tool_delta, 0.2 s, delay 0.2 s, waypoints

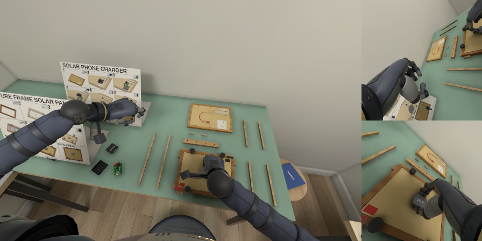R 110 644 234, -1 100 1, 15 -1 99, 29, tips 15 26 124, 24 69 125, 7 69 124, -10 42 56, -22 41 51. L -184 488 390, 12 94 32, -83 27 -49, 10, tips 18 -29 106, 18 -65 107, 7 -43 74, -10 -40 66, -21 -39 59. Base. Camera 678, 0 78 62, 100 0 0

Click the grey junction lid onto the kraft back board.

R500500504500499499485t502515496i499493498m499493498r500500500l501499501 L500500501500500500501t500501500i500500500m500499499r500499499l500500500 B500500500
